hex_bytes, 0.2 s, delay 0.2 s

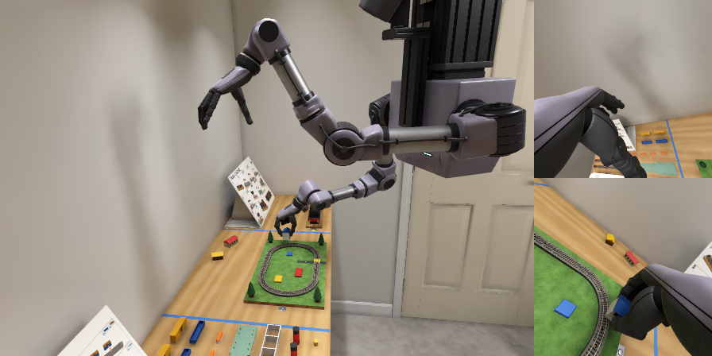R 50 676 1321, 0 100 1, -97 0 23, 23, tips 15 27 124, 22 65 125, 5 65 125, -12 42 56, -28 39 51. L -109 121 875, 0 100 0, 97 0 23, 96, tips 15 12 123, 26 -105 124, 5 -106 125, -16 -106 122, -40 -102 103. Base. Camera 1606, -2 30 95, 100 5 0

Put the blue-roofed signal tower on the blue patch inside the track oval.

9427A68788078157D5E89800800800800800800800800800800800800800800800800800800800800800000800800800800800800800800800800800800800800800800800800
